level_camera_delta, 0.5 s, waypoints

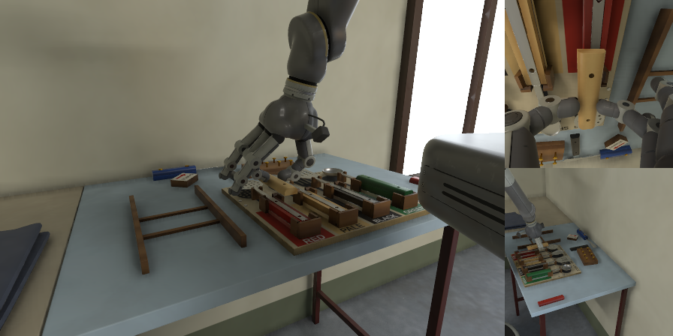R 39 177 568, -26 95 15, -89 -18 -42, 21, tips 0 -24 158, 30 95 176, 0 20 161, -30 95 176. Camera 248, -1 26 97, 100 2 0

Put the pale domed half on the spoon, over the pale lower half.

R590509470499500499485t500505497i500500500m500492496r500501500
